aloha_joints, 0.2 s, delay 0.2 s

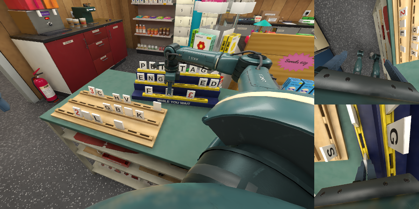R joints 80 73 -82 83 -93 89 -27, 454 -490 83, -1 0 -100, 60 -80 0, 6. L joints 124 28 -101 89 -60 96 -120, 448 107 307, 0 0 -100, 0 -100 0, 110. Torso joints 340. Base. Head -43 41. Camera 90 -57 475, 55 -51 -66, -68 -73 0
[2.169, 0.486, -1.755, 1.562, -1.049, 1.682, -2.087, 1.00, 1.397, 1.279, -1.423, 1.449, -1.617, 1.552, -0.477, 0.05, 0.340, 0.000, 0.000, 0.000, -0.750, 0.722]

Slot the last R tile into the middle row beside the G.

[2.169, 0.486, -1.754, 1.561, -1.048, 1.683, -2.087, 1.00, 1.427, 1.284, -1.405, 1.460, -1.614, 1.599, -0.472, 0.21, 0.339, 0.000, 0.000, 0.000, -0.750, 0.722]
